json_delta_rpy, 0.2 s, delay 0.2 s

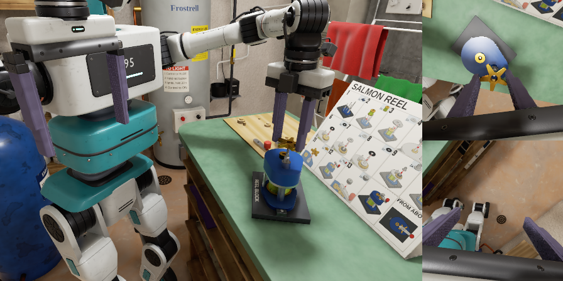R 297 -226 290, 0 0 -100, 0 -100 0, 128. L 532 107 196, 0 0 -100, 96 -28 0, 51. Base. Camera 670 -462 476, -46 76 -45, 85 52 1

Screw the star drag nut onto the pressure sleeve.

{"left": {"position": {"x": 0.0, "y": -0.3, "z": -9.6}, "grip": 0.30}}
